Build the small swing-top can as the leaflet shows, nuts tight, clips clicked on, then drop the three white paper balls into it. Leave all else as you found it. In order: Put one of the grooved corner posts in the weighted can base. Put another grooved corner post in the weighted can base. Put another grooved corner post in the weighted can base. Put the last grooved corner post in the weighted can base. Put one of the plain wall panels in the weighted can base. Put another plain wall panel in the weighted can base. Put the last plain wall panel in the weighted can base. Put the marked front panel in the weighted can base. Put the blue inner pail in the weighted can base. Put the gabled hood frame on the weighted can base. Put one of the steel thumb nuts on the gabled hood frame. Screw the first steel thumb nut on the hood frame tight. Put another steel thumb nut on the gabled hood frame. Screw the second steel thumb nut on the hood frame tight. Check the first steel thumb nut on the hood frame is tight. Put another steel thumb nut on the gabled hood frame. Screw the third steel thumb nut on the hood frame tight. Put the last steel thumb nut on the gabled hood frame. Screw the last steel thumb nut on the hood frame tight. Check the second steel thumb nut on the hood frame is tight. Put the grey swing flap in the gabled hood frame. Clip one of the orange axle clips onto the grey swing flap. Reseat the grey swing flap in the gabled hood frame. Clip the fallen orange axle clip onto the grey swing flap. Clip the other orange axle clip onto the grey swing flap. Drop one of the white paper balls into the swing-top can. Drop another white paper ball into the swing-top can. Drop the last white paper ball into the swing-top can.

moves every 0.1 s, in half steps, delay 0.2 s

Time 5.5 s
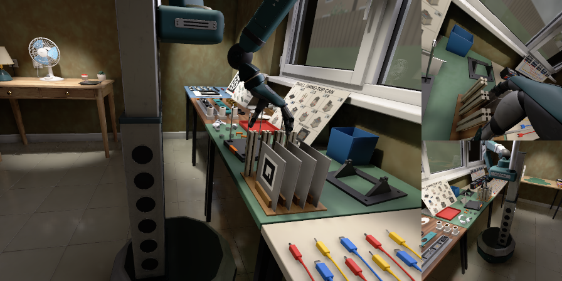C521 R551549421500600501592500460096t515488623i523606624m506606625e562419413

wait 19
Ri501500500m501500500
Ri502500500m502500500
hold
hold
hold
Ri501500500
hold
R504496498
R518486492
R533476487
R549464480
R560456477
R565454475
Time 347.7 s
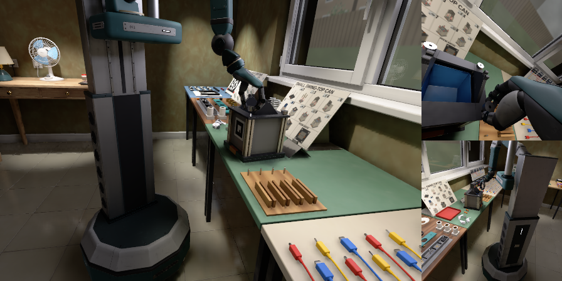C521 R539540451500600500595500469017t516533623i524566625m506564624e494401462

Rt502521492m500492497
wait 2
R503502495
R503506490500502500500
R501508494
R499508497
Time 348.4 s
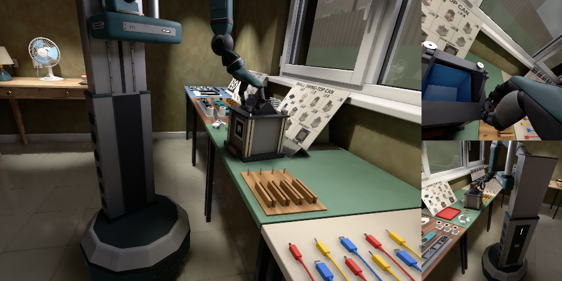C521 R539540451500600500595500469017t516533623i523566625m506564624e494401461

R500506500
R500504500
R500506500
hold
R500506500
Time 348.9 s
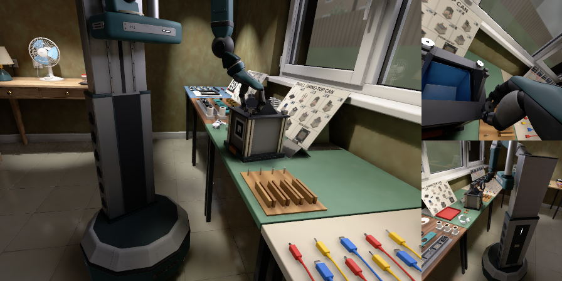C521 R540542450500600500595500469017t516533623i523566625m506564624e495403461

hold
Rt502521493i498485495m500493498
hold
hold
R500504500
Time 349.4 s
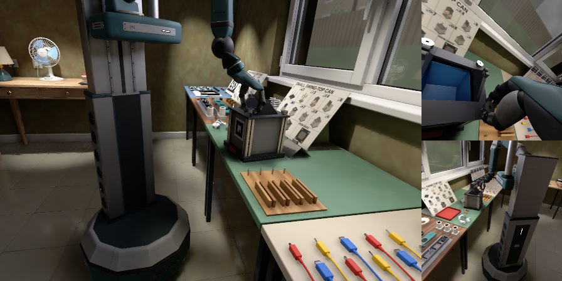C521 R540542450501600500595499469017t516532623i523566625m506564624e495403461

R502502501t502521492m500494498
Ri499486496
R498504503t502520493i499487496
hold
R495504501
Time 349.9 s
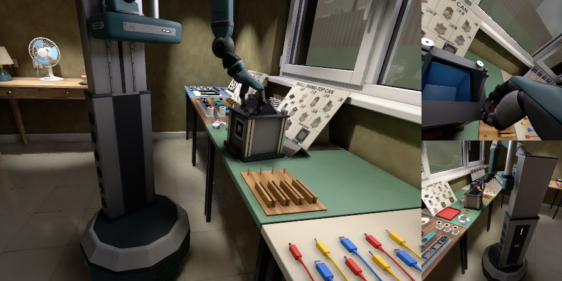C521 R540542450501600500595499469018t515532624i523565625m506564624e495403461

R494504499
R495504497
R498502496
R500504496
R502504497t503518494m500494498
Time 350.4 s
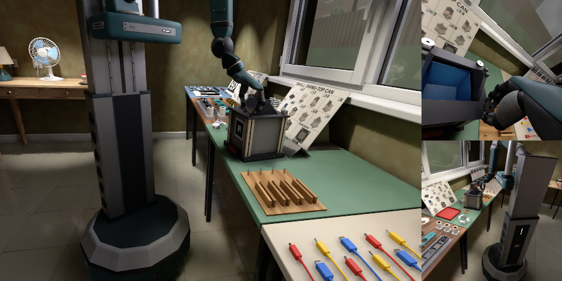C521 R539542450501600500595499469017t515532623i524565625m506564624e495403461

R503502499
R502504501
R499506502
hold
R499506502
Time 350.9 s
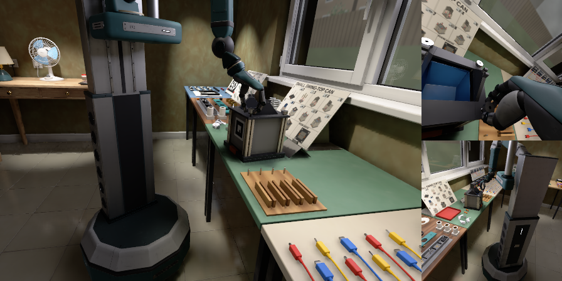C521 R540542450500600500595500469017t515532624i524565625m506564624e495403461

Rt504519493
hold
hold
R499496502t504520492i497486495m500493497
R499486502
R500488500
